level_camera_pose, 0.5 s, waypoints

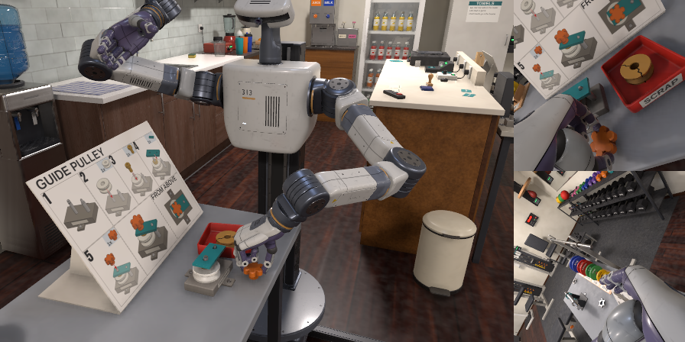R -271 69 875, 33 20 -92, -89 38 -23, 96, tips 15 -12 123, 21 106 124, 4 106 125, -13 107 122, -28 104 102. L -6 526 715, 0 100 0, 99 0 -17, 18, tips 15 -24 124, 15 -70 125, 6 -44 68, -10 -40 60, -21 -40 54. Camera 553, 0 39 92, 100 0 0
R432517469533520408411538477096t500500500i500500500m500500500r500500500l500500500 L499632429500600500599500483018t500500500i500500500m500500500r500500500l500500500

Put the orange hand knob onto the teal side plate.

L497619428500600500599500484003t501481495i503519495m500500496r500499497l500499498
